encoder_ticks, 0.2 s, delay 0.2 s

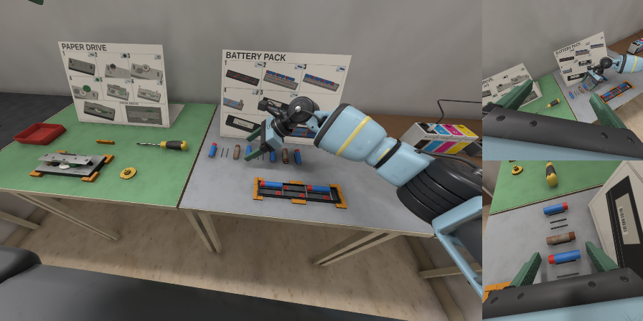R joints 106 18 -77 68 -74 61 -50, 614 30 36, -1 69 -72, 100 1 0, 86. L joints 35 116 53 129 -72 64 21, 396 241 452, 83 -27 -50, -48 -79 -38, 110. Torso joints 352. Base. Camera 210 9 430, 65 8 -75, 12 -99 0
3251,2247,1171,2820,1200,2743,1477,86,2448,3371,2655,3513,1227,2780,2289,110,352,0,0,2048

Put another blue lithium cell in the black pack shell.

3245,2248,1170,2819,1198,2738,1473,86,2448,3371,2655,3513,1227,2780,2289,110,353,0,0,2048
